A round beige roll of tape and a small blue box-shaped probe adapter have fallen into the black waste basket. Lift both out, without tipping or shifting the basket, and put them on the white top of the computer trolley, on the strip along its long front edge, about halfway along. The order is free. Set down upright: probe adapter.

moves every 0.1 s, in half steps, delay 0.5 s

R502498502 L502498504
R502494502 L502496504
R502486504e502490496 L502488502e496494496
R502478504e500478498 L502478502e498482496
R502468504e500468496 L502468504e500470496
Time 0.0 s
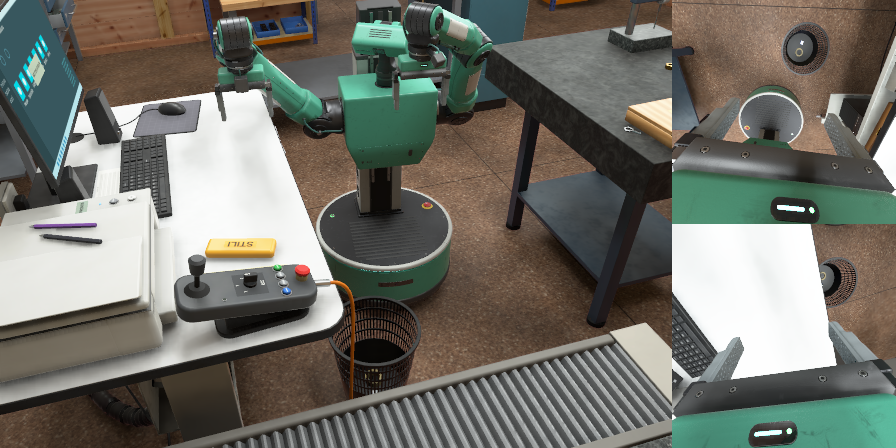C537 R433664584500600500599500510110e417650666 L545660584499600500401499489110e589648654

R502458502e502464494 L502460504e496466496
R502450502e506458494 L502452502e490466495
R502446502e508456493 L502448502e480462497
R502450502e504458494 L502452502e488462497
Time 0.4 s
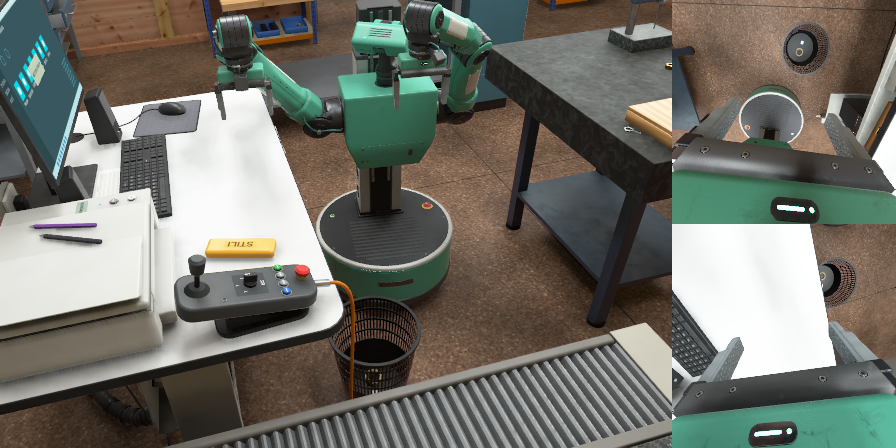C537 R433662584501600500599499510110e417649666 L545659584499600500401499489110e588648654

R502454502e502458496 L500454504e494460498
R502456502e502458496 L502456504e498462496
R502456504e502460496 L502456504e496462496
R502456504e502460496 L502456502e494462496
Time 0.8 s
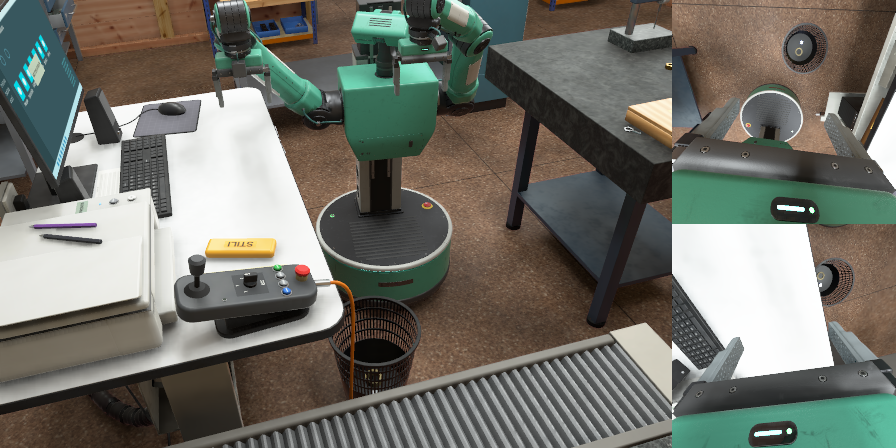C537 R433653584500600500599499510110e417641666 L545649584499600500401499489110e588640654

R502454502e502458496 L502456502e494462496
R502454502e502458496 L502456504e496462496
R502458504e500460496 L502460504e502464494
R502458504e500460496 L502458504e500464494
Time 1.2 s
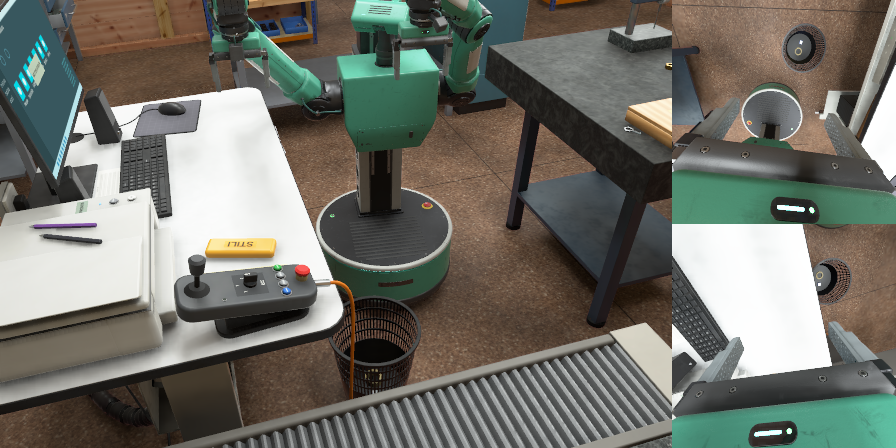C537 R433641584500600500599500510110e418629666 L545638584499600500401499489110e587628654

R502458502e502460496 L502458502e498464494
R502456502e502460496 L502458504e500464494
R502454504e502460496 L502456504e494462496
R502454504e502460496 L504456504e492462497
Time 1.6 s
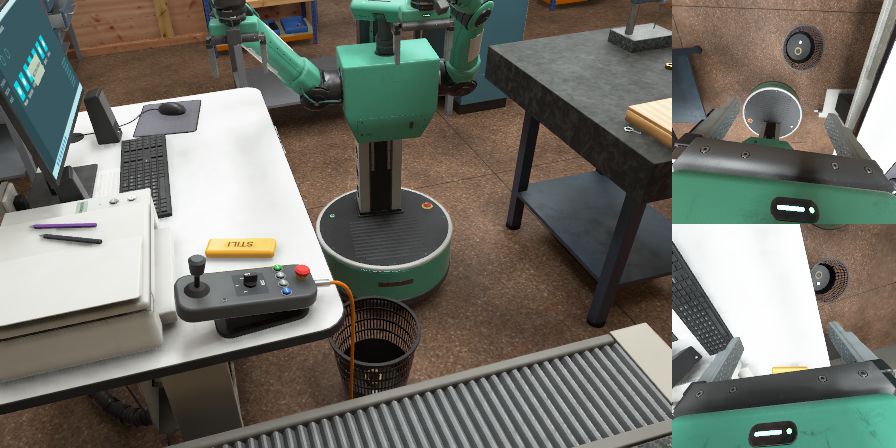C537 R433633584500600500599500510110e418622666 L545630584499600500401500489110e586620655

R500456502e502460496 L502456504e496464496
R502458502e502460496 L502458504e498464494
R502460502e502460496 L502460502e499466492
R502460504e500460496 L502462502e503466490
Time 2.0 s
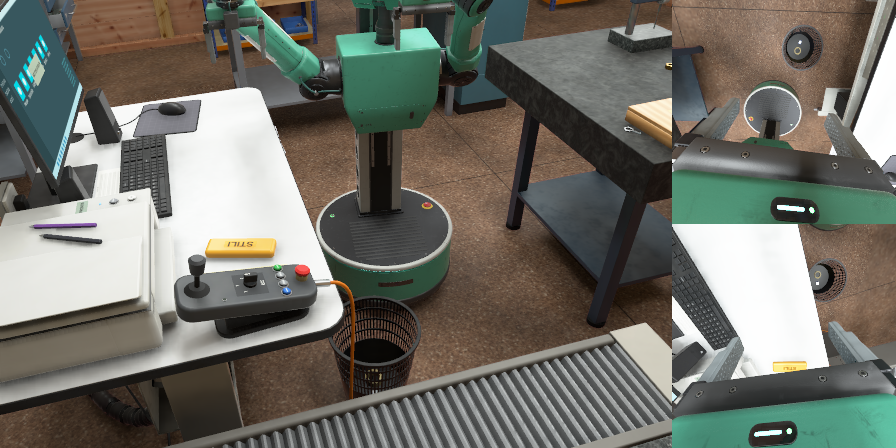C537 R433623584500600500599500510110e418610666 L545620584499600500401499489110e587609654

R502466504e496462498 L502468504e510462493
R502476504e496474498 L502478504e508470497
R502486504 L504488504e500488496
hold
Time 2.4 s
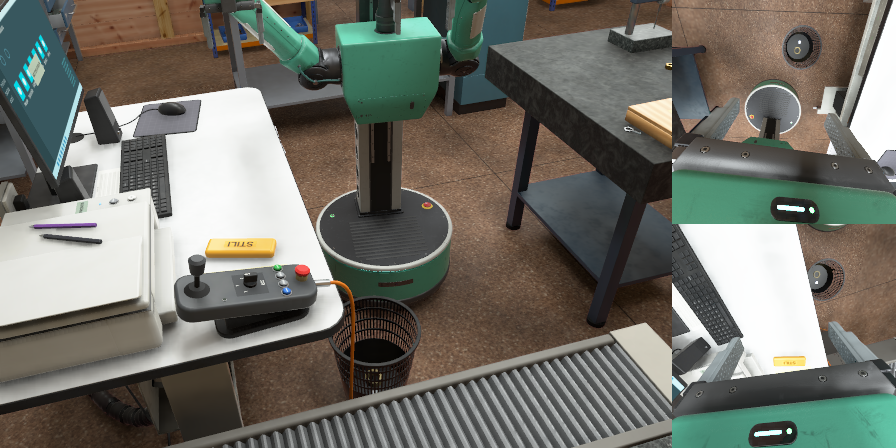C537 R433614584500600500599500510110e418601666 L545610584499600500401499489110e587600654

hold
hold
hold
R507506518500508502500
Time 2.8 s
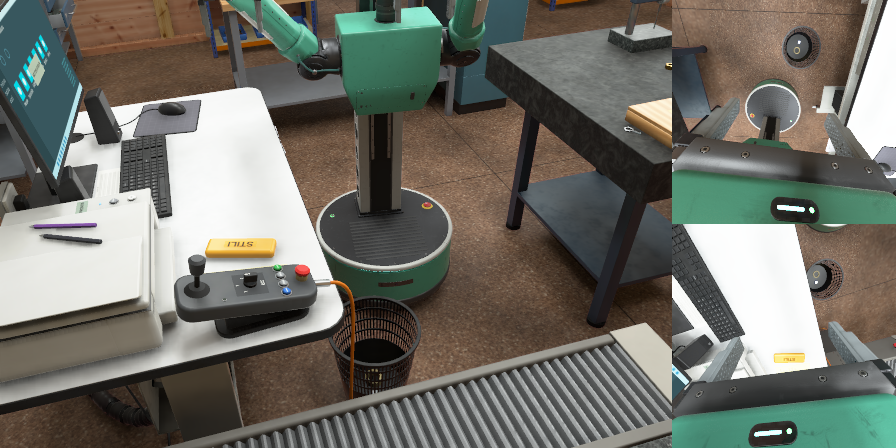C537 R433609584500600500599500510110e417596666 L545606584499600500401499489110e589593654

R510520533500520502500
R514534555498534502500
R519548575498548504500
R522556589500556506500
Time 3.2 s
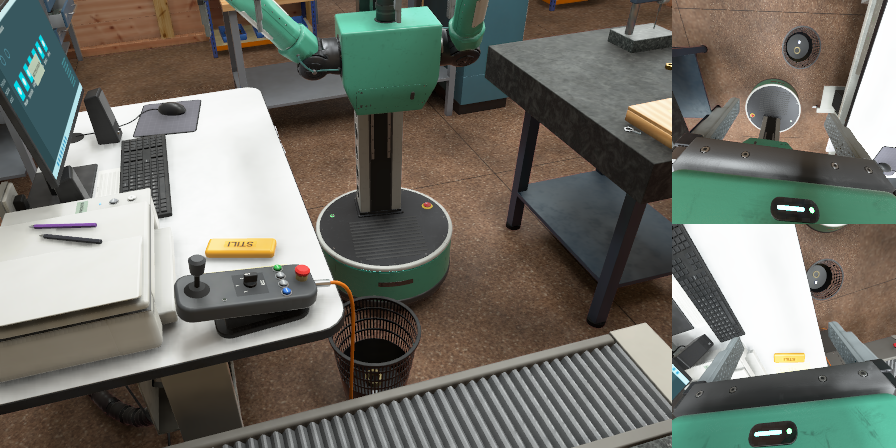C537 R433609584501600500599499510110e417595666 L545606583499600500401499489110e589593654

R527560594500560506500 L502498504
R527562594498562504500
R527564594498560504500
R524560591498556504500
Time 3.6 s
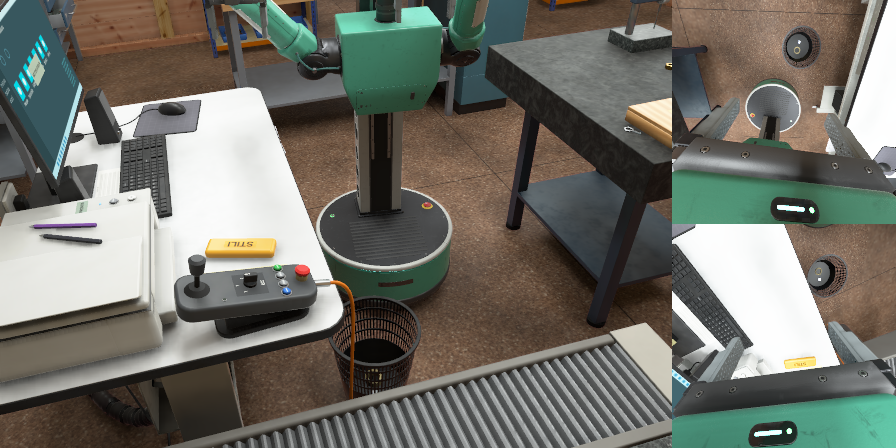C537 R435615592499600500600501491110e412596673 L545606583499600500401499489110e589593654

R522552581498552506500
R516538561498540504500e489510539
R513524539498526502500e481520511
R505510520500512500500e484516499
